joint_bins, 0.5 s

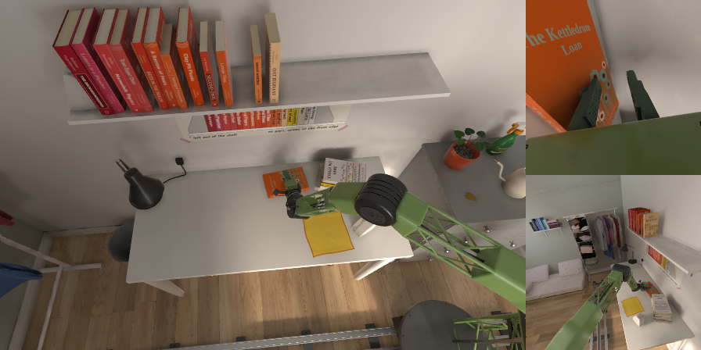R joints 19 81 73 -127 52 -112, 1049 -505 815, 45 -83 -34, 16 -30 94, 42. Torso joints 846. Base. Camera 941 227 2093, 15 -48 -87, -96 -27 -2

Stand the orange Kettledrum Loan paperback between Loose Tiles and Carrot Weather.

107 127 133 153 141 125 109 128 128 128 128
